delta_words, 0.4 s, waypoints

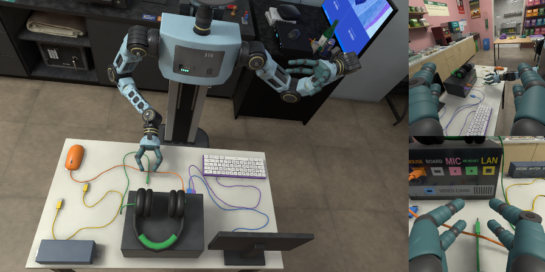R -61 1013 509, 3 27 -96, -100 1 -3, 34, tips 19 -25 131, 19 25 131, -19 24 131, -19 -25 131. L 445 601 696, -91 7 -42, -40 14 90, 112, tips 19 66 131, 19 -66 131, -19 -66 131, -19 66 131. Base. Camera 1084, 14 82 56, 99 -17 0

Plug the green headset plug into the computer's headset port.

R left 1 down 14 near 6 tipaway 0 close 1t500500500i500500500m500500499r500501500 L right 0 tipaway 0 B500500500
